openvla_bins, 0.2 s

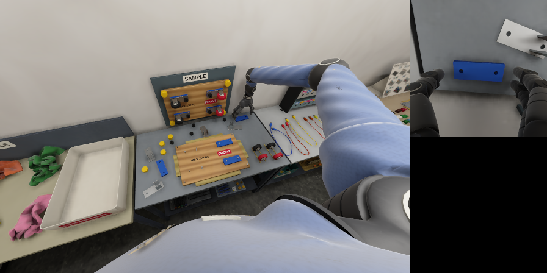R 320 -185 1167, 1 60 80, -95 24 -18, 137, tips 0 -81 177, 15 78 178, -15 79 178. Camera 863, 0 -61 -79

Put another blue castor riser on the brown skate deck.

127 134 138 128 128 128 214 128 132 128 128 124 128 128 125 128
